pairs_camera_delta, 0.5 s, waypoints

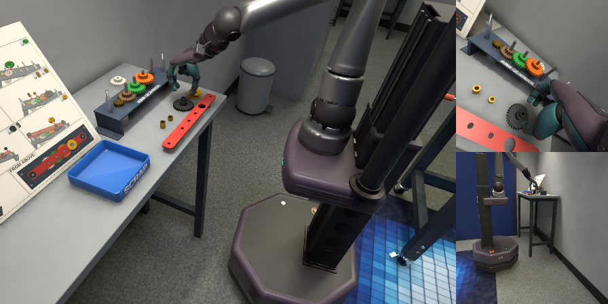R -129 -186 876, -10 72 68, -92 -34 22, 38, tips 15 20 125, 24 73 125, 6 73 125, -10 41 65, -21 39 60. Base. Camera 1357, 10 -73 -68

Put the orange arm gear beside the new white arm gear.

position x=+0 y=-2 z=-2 rotation rx=+0.0 ry=-0.2 rz=-0.2 grip=+10 thumb thumb_x=-1 thumb_y=-15 thumb_z=+1 index index_x=-4 index_y=+18 index_z=+2 middle middle_x=-1 middle_y=-18 middle_z=-15 ring ring_x=+0 ring_y=+0 ring_z=+0 little little_x=+0 little_y=+0 little_z=-1 | base forward=+0 left=+0 turn_left=+0.0
